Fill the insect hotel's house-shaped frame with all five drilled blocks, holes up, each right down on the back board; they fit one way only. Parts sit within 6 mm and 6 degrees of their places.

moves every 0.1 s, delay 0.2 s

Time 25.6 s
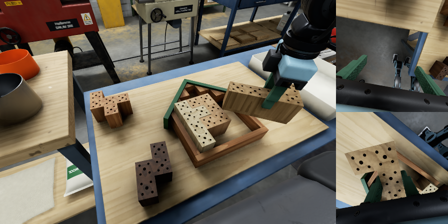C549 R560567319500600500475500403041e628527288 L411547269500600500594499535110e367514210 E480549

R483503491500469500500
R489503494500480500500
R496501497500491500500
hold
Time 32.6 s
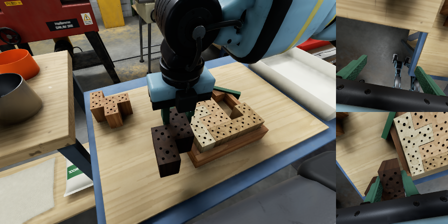C549 R505568305500600500596500526041e582517315 L411547269501600500594499535110e367514210 E480549

R539499536500496500500e532508488
R538500536500497499500e528506488
R538499536500497499500e525506488
R538500536500496500500
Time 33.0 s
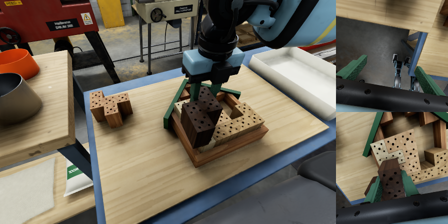C549 R522566321499600500595501532041e598521310 L411547269501600500594499535110e367514210 E480549

R538500536500496500500
R537502534500497500500
R530504528500498500500
R522506520500498500500
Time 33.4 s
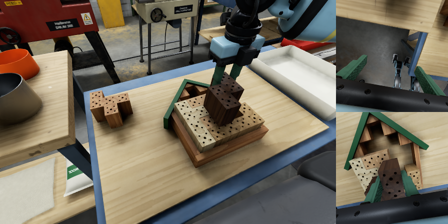C549 R539566337500600500593500537041e608524305 L411547269501600500594499535110e367514210 E480549

R511504511
hold
hold
hold
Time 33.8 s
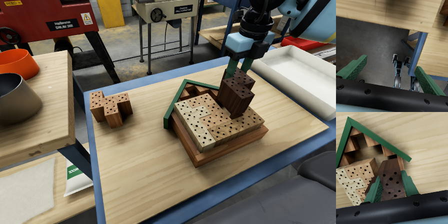C549 R549568346500600500592500540041e612527303 L411547269501600500594499535110e367514210 E480549

R500499499
hold
hold
R500499499
hold
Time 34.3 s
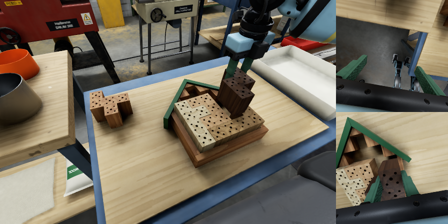C549 R549569346500600500592500540041e612527303 L411547269501600500594499535110e367514210 E480549

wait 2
R500501499
R500505499499500500500
R500509500
R500512500e500501500
R500515500e502502499
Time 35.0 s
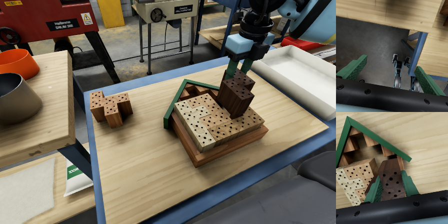C549 R549570346500600500592500540041e612527303 L411547269501600500594499535110e367514210 E480549

R500518499e501505500
R500521500e502508500
R500522499e502508500
R500520500e501506500
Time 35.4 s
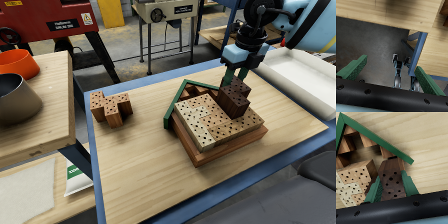C549 R549577346500600500592500540041e612529303 L411547269501600500594499535110e367514210 E480549

R500519500
R500515499
R500510499
R500504500
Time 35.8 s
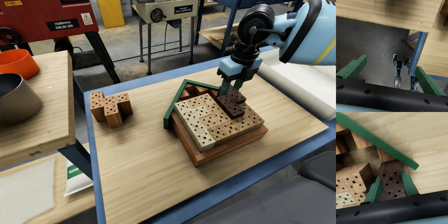C549 R549586346500600499592500540041e613532303 L411547269501600500594499535110e367514210 E480549

R500501500
hold
hold
R500500500500499500510
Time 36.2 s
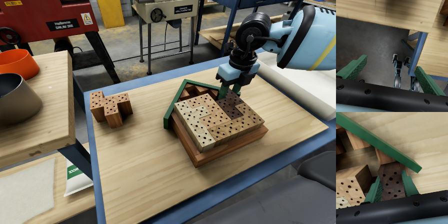C549 R549589346500600500592500540041e613533303 L411547269501600500594499535110e367514210 E480549

hold
hold
hold
R500498499
R499486499
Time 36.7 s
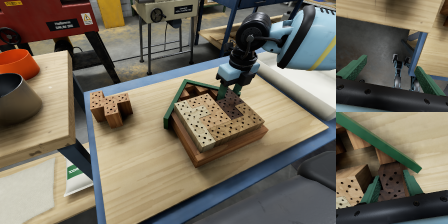C549 R549589346500600500591500541051e613533303 L411547269501600500594499535110e367514210 E480549

R496474500
R481471498500501500500
R464475495
R453483493500501500500e467487519
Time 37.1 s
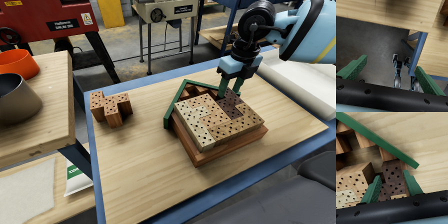C549 R548582346500600500592500540051e612532303 L411547269500600500594499535110e367514210 E480549

R449491492500501500500e463488519
R447496493500501500500e458491519
R447499493500501500500
R447499492500501500500
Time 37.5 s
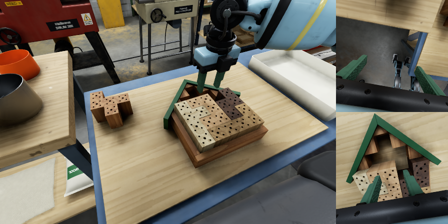C549 R527576343500600500592500539051e599527311 L411547269500600500594499535110e367514210 E480549

R448500492500501500500
R448500492500501500500
R447500493500501501500e452495506
R447500493500501501500
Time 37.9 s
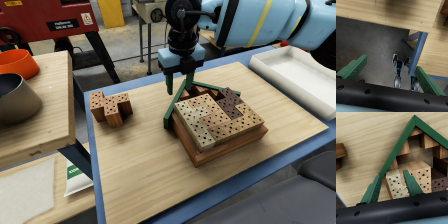C549 R504575339501600499593500537051e580525317 L411547269500600500594499535110e367514210 E480549

R447500493501502500500
R447501492
R448501492
R449502493500501501500
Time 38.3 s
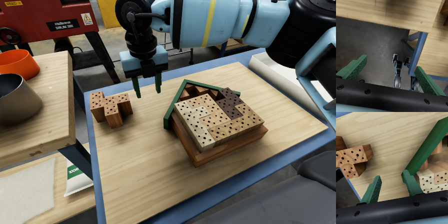C549 R480575336501600500594499535051e558524319 L411547269500600500594499535110e367514210 E480549

R450503493
R459506494501501501500
R470508496
R485506499
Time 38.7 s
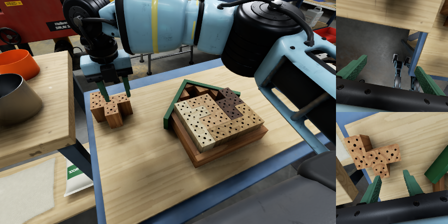C549 R458576332500600499594500534051e535525314 L411547269500600500594500535110e367514210 E480549

R495502500
hold
R500499500500500500500
hold
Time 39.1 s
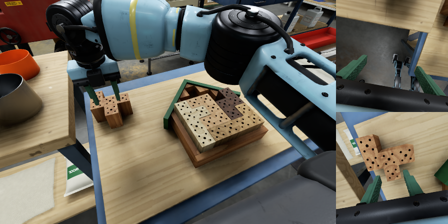C549 R453578332500600500594500533051e527527311 L411547269500600500594499535110e367514210 E480549

R500500500
hold
hold
hold
R501500501
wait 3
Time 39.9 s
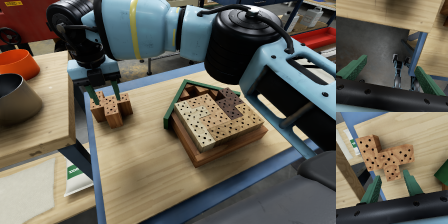C549 R453578332500600500594500533051e527527311 L411547269501600500594499535110e367514210 E480549

R500509500500500500515
R500519500
R501525500
R501525500
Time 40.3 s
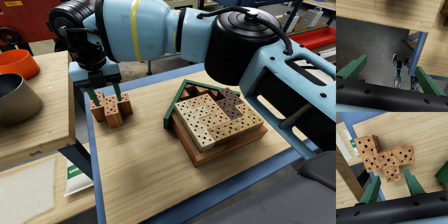C549 R453581332500600500594500533062e527528311 L411547269501600500594499535110e367514210 E480549

R500521500
R500515500
R500507500
hold
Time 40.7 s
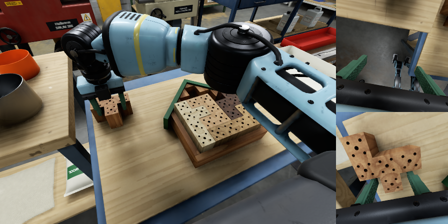C549 R453591332500600500594500533066e527533312 L411547269501600500594499535110e367514210 E480549

hold
R500500500500500500460
R500501500500500500460
R500500500500500500460
R500500500500500500460
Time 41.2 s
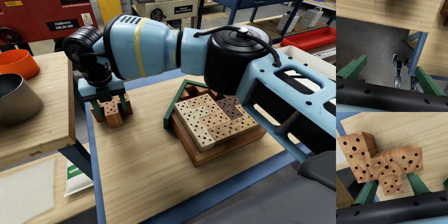C549 R453592332500600500594500533060e527534312 L411547269501600500594499535110e367514210 E480549

R500500500500500500490
R500500500500500500490
R500498500500500500490
R500488500
R501475501500502500500
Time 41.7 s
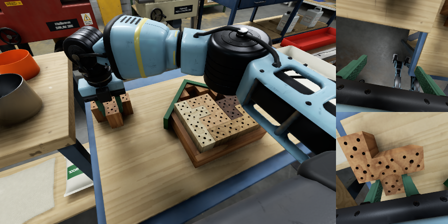C549 R453592332500600500594500533041e527534312 L411547269501600500594499535110e367514210 E480549

R507461503501510500500e506477501
R515454506501519500500e516472502
R525459509500531500500e524475505
R531469511500540501500e531479507
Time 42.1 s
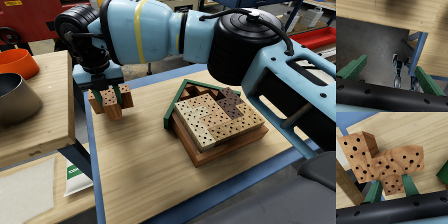C549 R456579333501600500597499523041e528528312 L411546269501600500594499535110e367514210 E480549

R535481512500544500500
R535486513500544500500
R534491513500544500500
R534495513500545500500
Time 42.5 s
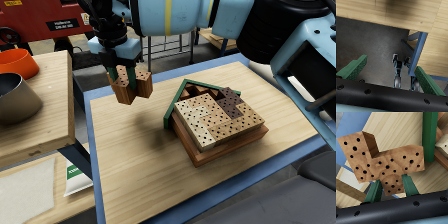C549 R469568337500600500593500464041e540519314 L411546269501600500594499535110e367514210 E480549

R535497513500545500500
R535498513501544500500
R534499512501544499500
R534499512500545499500e527494499
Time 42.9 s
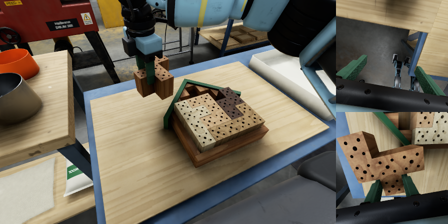C549 R484566343499600499550500413041e555517317 L411546269501600500594499535110e367514210 E480549

R535499512500545500500e528494498
R535499513500544500500e528496497
R535500512500544499500e527498496
R534499513500544499500e524498496
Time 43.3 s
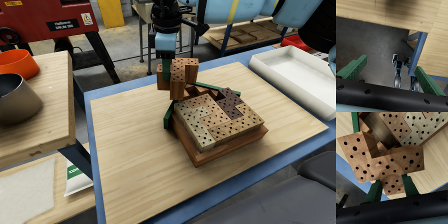C549 R499567349499600500484500401041e568516317 L411547269501600500594499535110e367514210 E480549

R534500513500544499500e524499495
R533501512500543499500e521498495
R528503509500536499500e519500495
R521504507500527500500e515501496
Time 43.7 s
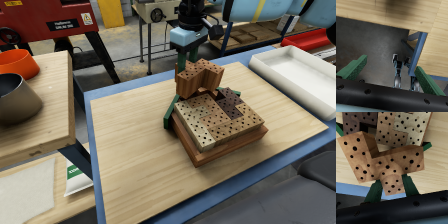C549 R514567354500600500426500432041e579515315 L411547269501600500594499535110e367514210 E480549

R511503504500514499500e508500497
R503500501500504499500
hold
hold
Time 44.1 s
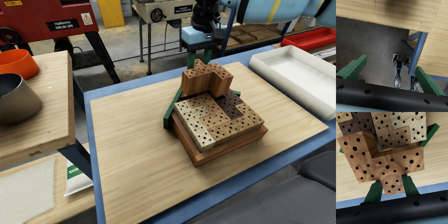C549 R522569357500600500408500460041e585516313 L411547269501600500594499535110e367514210 E480549

hold
hold
R500501499
R500505499500501500500
R501509500
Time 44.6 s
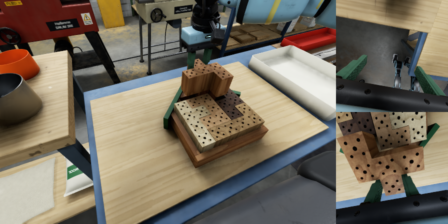C549 R522569357500600500408500460041e585515314 L411547269501600500594499535110e367514210 E480549

R501512500
R500515500499500499500
R500519500
R500520499
